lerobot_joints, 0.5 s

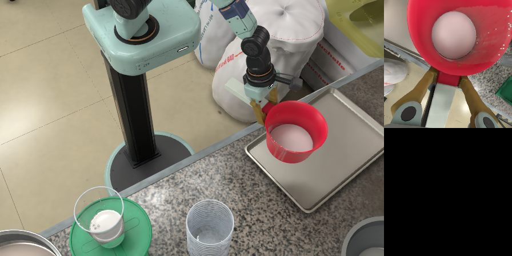R joints -30 41 97 -8 24 17, 404 185 236, 29 10 -95, 34 -94 0, 27. Torso joints 838. Camera 860 -296 1154, -47 27 -84, 50 86 0
{"j1.pos": -30.1, "j2.pos": 41.5, "j3.pos": 97.4, "j4.pos": -8.0, "j5.pos": 23.8, "j6.pos": 16.8, "grip.pos": 27, "t1.pos": 837.5}

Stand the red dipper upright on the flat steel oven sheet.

{"j1.pos": -39.2, "j2.pos": 67.4, "j3.pos": 76.1, "j4.pos": -4.8, "j5.pos": 18.1, "j6.pos": 10.3, "grip.pos": 0, "t1.pos": 837.6}
